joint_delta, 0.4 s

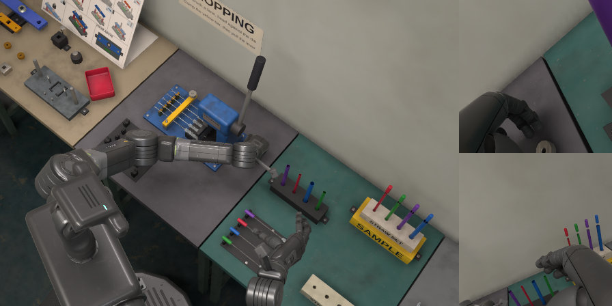R joints 45 50 -21 130 -118 68 -94, 444 -125 387, 17 82 -55, 98 -17 5, 96, tips 15 -12 123, 21 106 124, 4 106 125, -13 107 122, -28 104 102. L joints 49 19 -51 69 10 -81 62, 604 205 29, -5 10 -99, -89 -46 0, 41, tips 15 -19 124, 23 -75 126, 6 -75 125, -10 -41 66, -22 -39 59. Torso joints 346. Base. Camera 25 -501 1799, 26 38 -89, 88 -48 5

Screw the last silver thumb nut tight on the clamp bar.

L493498502485497518505490t500495500i500506500m500504500r500500500l500500500 B500500500
